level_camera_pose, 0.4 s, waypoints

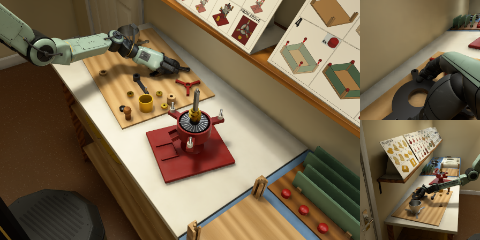R -35 852 1190, 49 72 49, 77 -9 -63, 93, tips 20 -1 149, 31 103 151, 8 120 150, -13 48 76. Base. Camera 885, 2 71 70, 100 -3 0
R491713547549572549577491437093t500500500i500500500m500500500r500500500 B500500500

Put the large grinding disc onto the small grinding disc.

R492713547548572549577492436076t500537498i499493500m500475499r500502493
